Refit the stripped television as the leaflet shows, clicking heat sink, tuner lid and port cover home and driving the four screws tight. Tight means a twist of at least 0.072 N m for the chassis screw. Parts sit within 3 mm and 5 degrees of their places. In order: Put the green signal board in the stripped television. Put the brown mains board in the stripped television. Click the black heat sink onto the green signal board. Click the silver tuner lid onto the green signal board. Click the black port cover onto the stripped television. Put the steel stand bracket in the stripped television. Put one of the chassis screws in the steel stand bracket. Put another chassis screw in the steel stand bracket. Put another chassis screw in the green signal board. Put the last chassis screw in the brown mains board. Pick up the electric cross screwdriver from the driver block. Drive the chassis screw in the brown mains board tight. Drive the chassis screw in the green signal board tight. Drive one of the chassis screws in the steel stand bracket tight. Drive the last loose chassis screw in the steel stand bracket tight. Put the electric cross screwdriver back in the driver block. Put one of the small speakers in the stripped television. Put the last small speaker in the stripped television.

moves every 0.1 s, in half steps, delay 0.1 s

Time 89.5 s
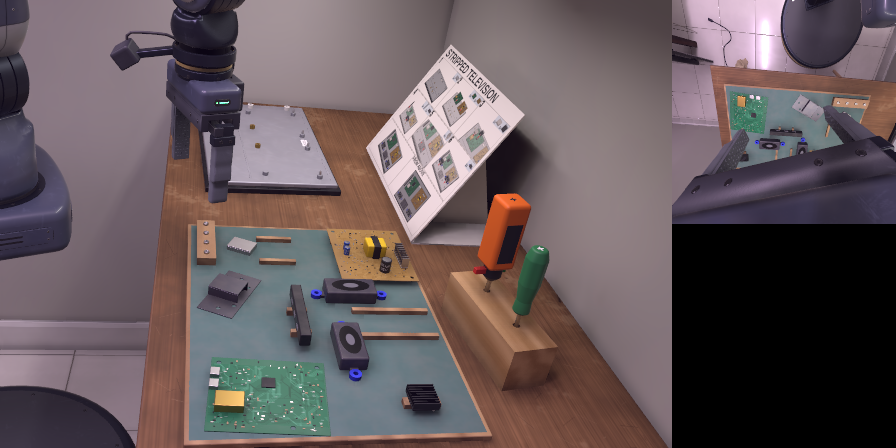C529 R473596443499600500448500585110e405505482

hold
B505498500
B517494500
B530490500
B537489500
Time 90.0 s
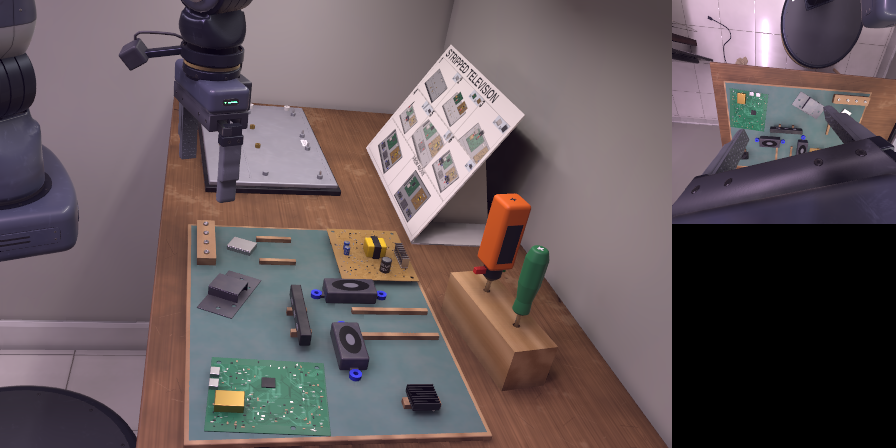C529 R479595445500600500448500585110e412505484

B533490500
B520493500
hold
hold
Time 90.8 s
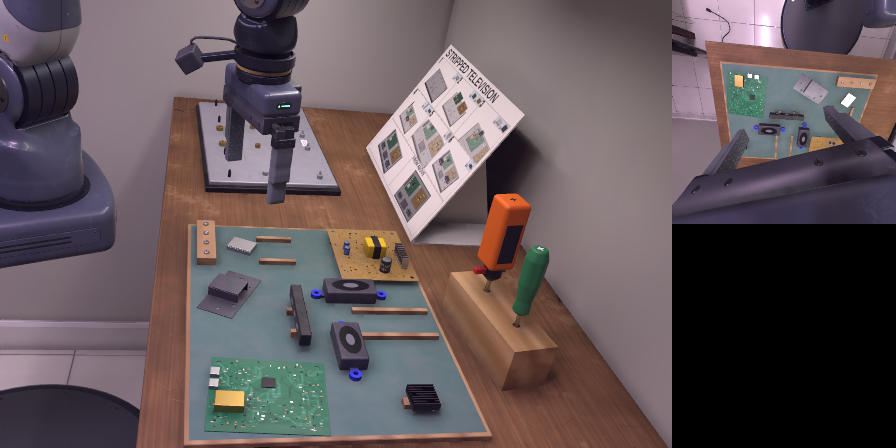C529 R489596447500600500448500585110e422505486

hold
R499512490500504500500
R499528476500510500500
R500550456500516500500
R501568439500522500500
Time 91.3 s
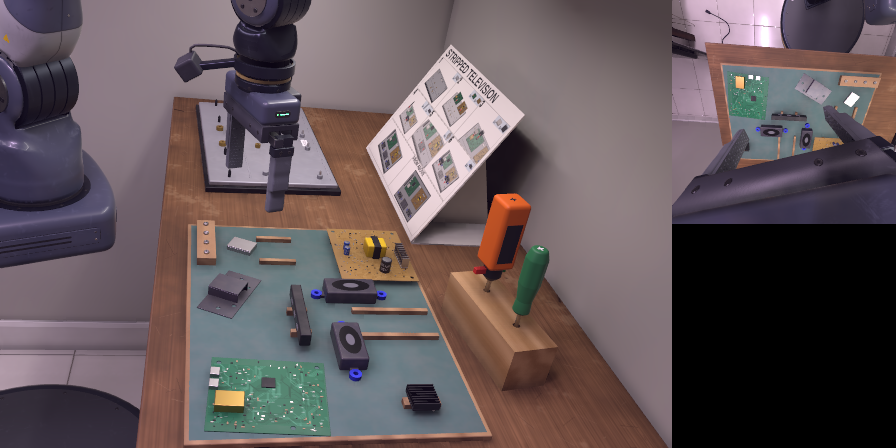C529 R489600444500600500452500588110e425506483

R500576431500524500500
R500576431500524500460
R500578433500524500460
R499580435500524500460
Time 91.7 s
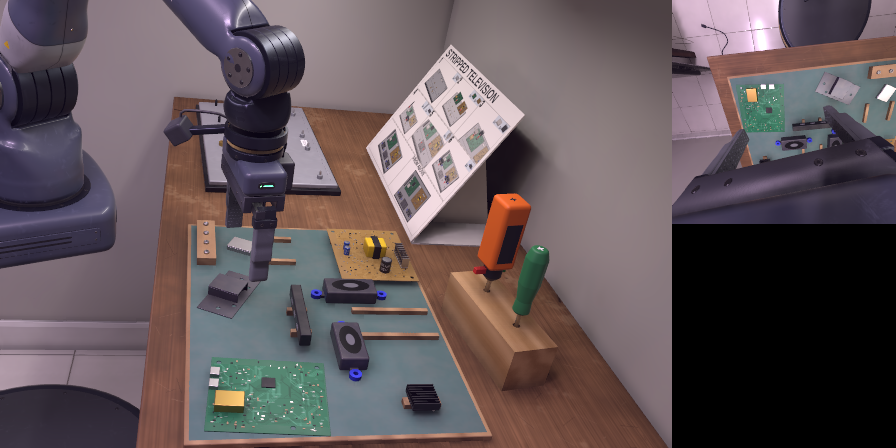C529 R490617429499600501469499595103e436513470

R499584437498524498460
R500586441498522498460
R501588452500518500462
R499588464500514500500
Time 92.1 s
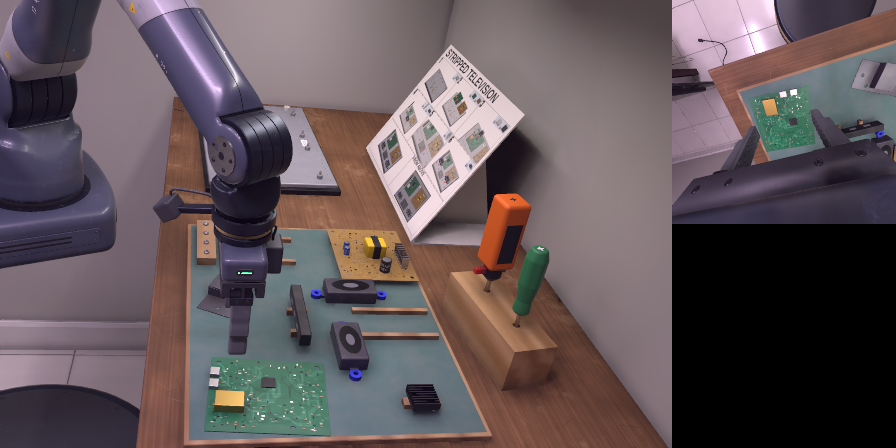C529 R490636415500600501486499599067e444524457

R499568480498508500500
R499542492
R500520498
hold
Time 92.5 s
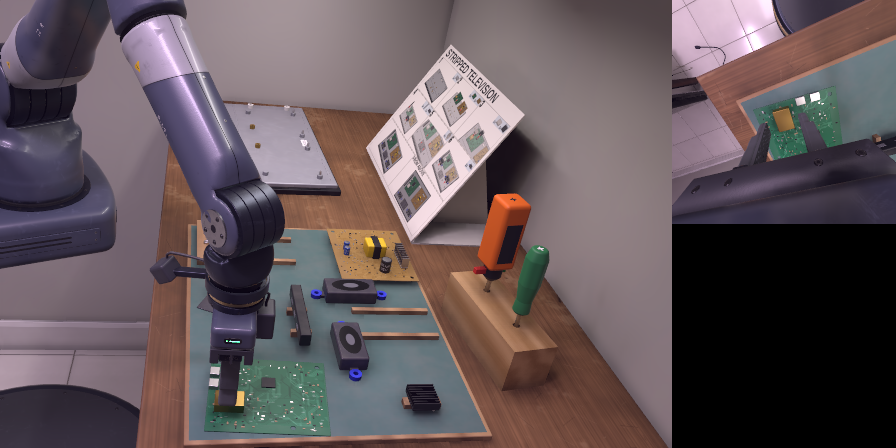C529 R490649411500600501491499600042e448530451

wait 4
R498498502
hold
hold
hold
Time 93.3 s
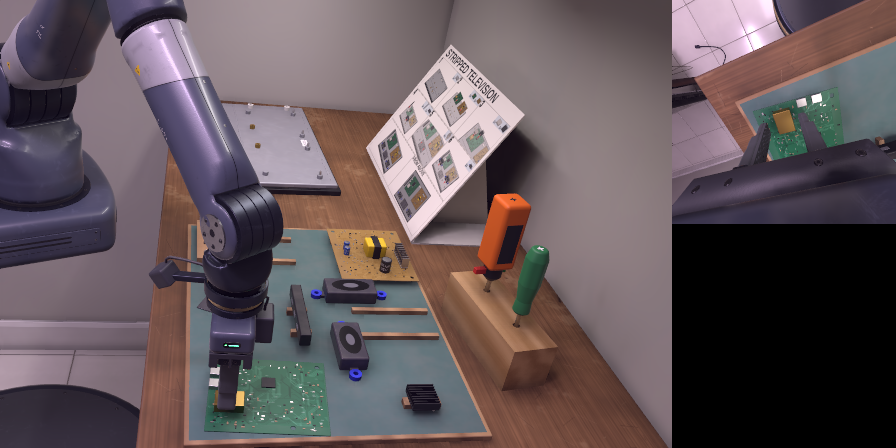C529 R490649411500600501491499600042e448530452

R502510500
R504520501
R504524501
R502522502
R500512502
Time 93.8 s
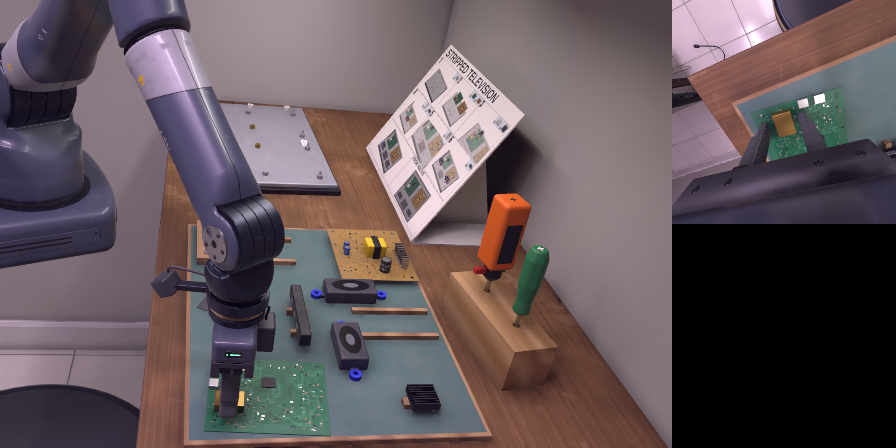C529 R491653411500600501491499600042e450532450

hold
hold
R500500502500500500460
R500500502500500500460
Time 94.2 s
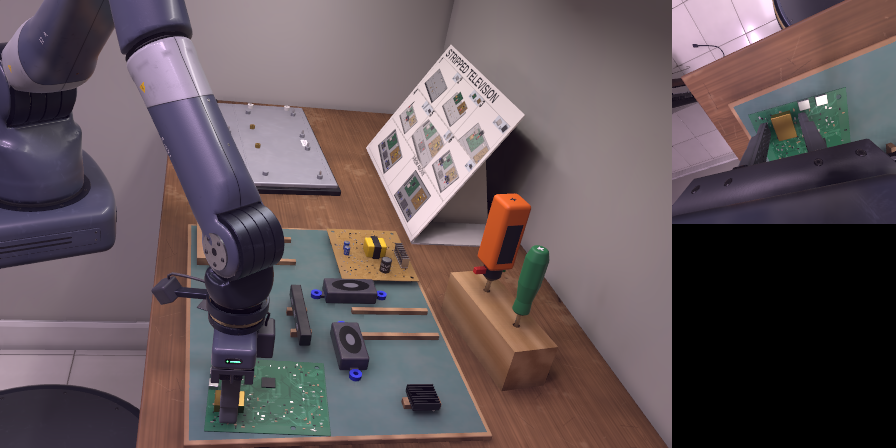C529 R491655411500600501491499600037e450533450

R498498500500500500463
R498498500
hold
hold
R500498502
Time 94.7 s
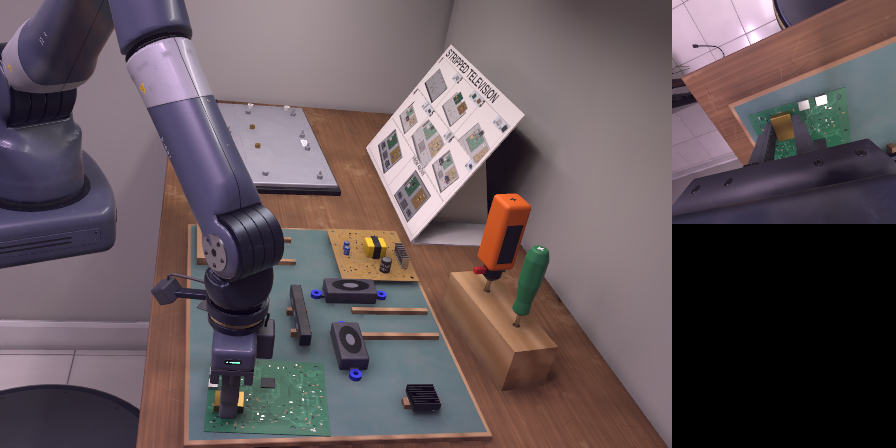C529 R491655411500600501491499600025e450533450

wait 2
R500490502
R500480502
R499462508500502500500
R497446522500504500500
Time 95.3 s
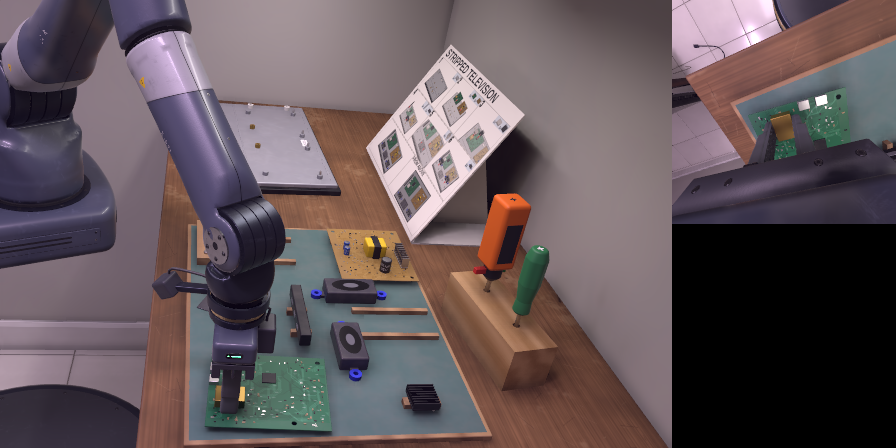C529 R491651412500600501491499600025e449530451

R498438558500510498500
R496442596500516498500
R493460620500520500500
R493480628502522500500
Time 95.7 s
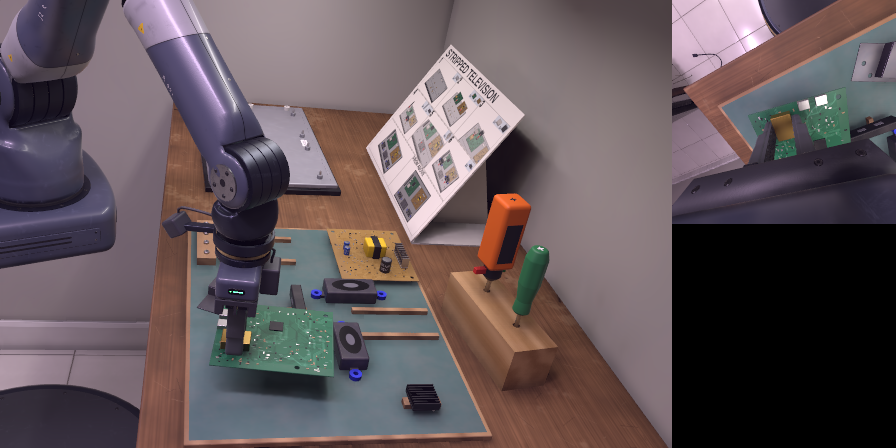C529 R490639430501600500502500600025e443519465

R493490632502524500500
R492494636502524500500
R493496632502522500500
R492496636502524500500
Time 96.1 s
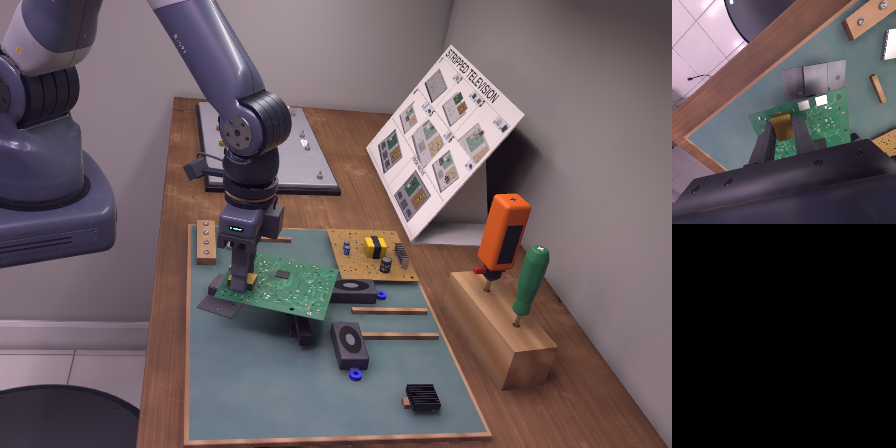C529 R488638459500600500520500598025e440512480

R493496634502524500500
R495496635502524498500
R495494635502524498500
R494494637502524500500
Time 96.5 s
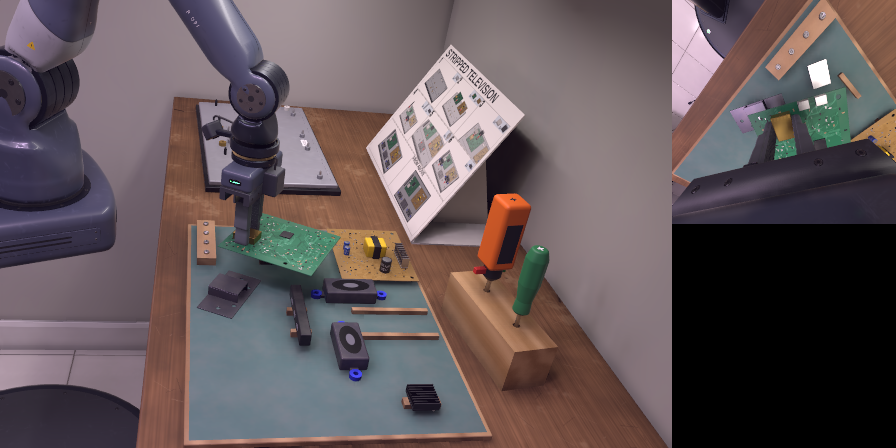C529 R486637488500600500538500593025e437509494

R494496637502522500500
R494496637502524500500
R494496637502524500500
R495496635502522500500
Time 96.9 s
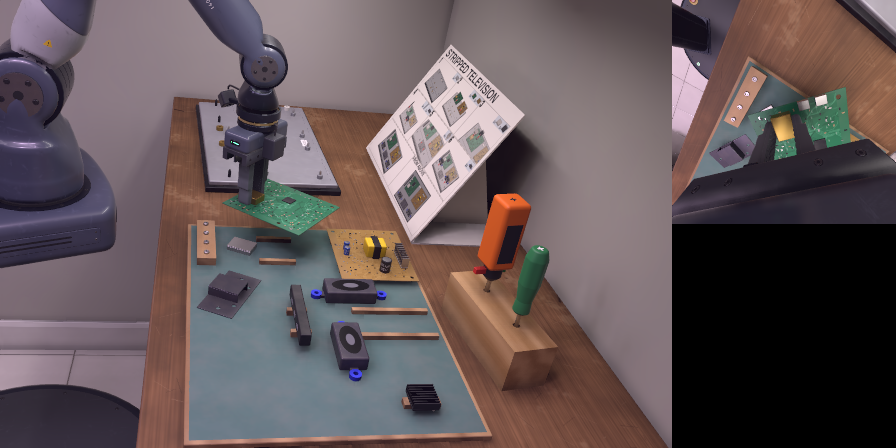C529 R484636518500600500553500585025e436509506

R494496637502524500500
R495496635502524500500
R494494637502524498500
R494494637502524500500
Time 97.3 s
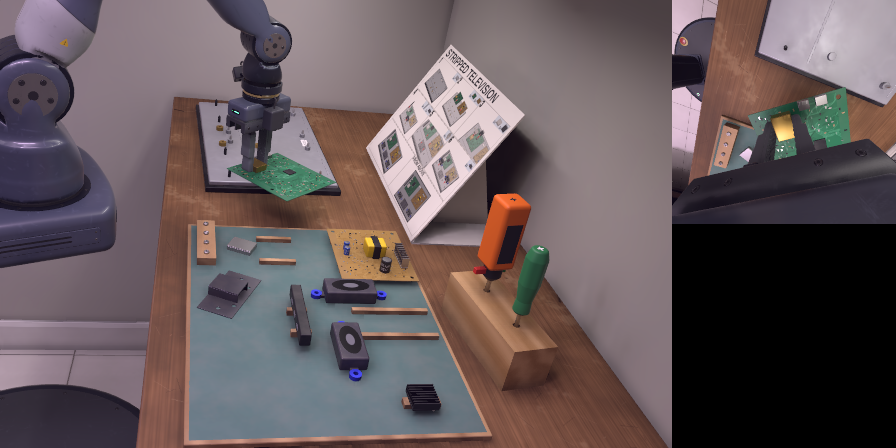C529 R482635547500600499568500574025e436511519

R495496633502522500500
R495496635502522500500
R494496637502524500500
R494496637502524500500
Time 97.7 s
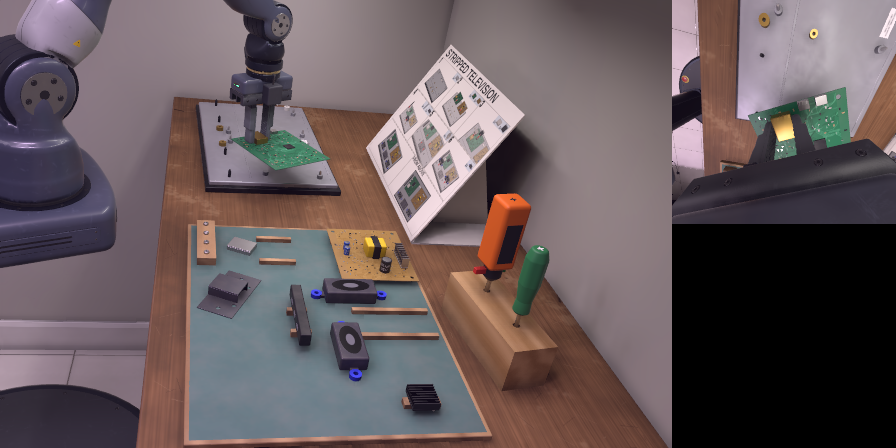C529 R480634580500600499581500559025e438517533

R494496637502524500500
R495494635502524500500
R495494633502524500500
R495496633500522500500
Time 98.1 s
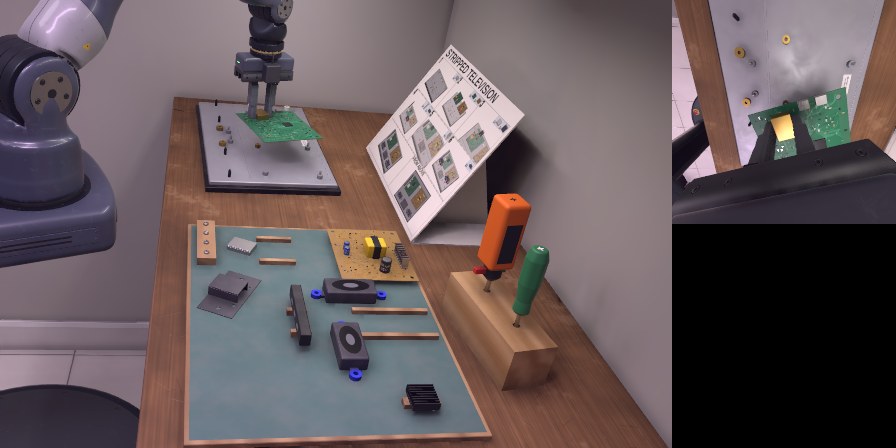C529 R479633606500600500589501545025e439527549

R493498630500522498500
R493502632502524498500
R494518626502522500500
R495536615502520500500
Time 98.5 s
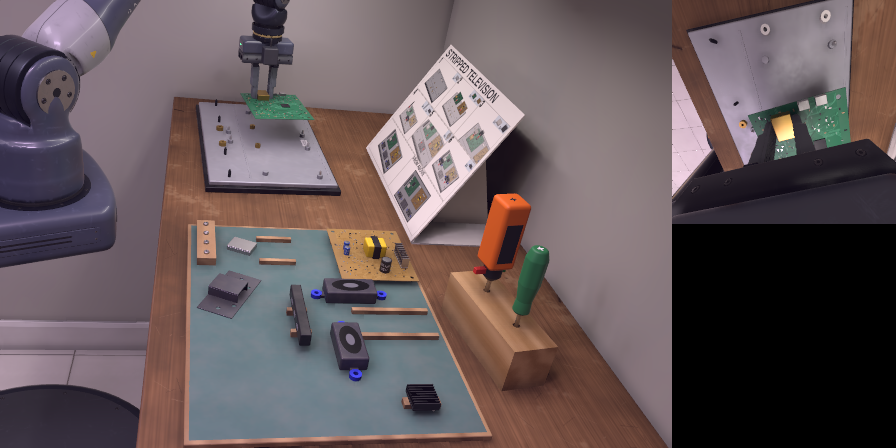C529 R477635635500600499596501529025e440546566

R497546574502514500500
R499548536
R500536512502502498500
R500522502
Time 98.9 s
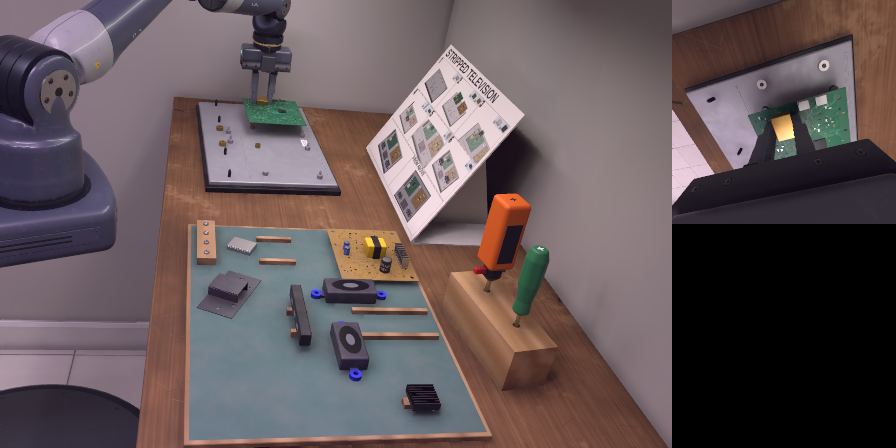C529 R476645647500600500597500522025e440561574

R500508498
hold
hold
hold
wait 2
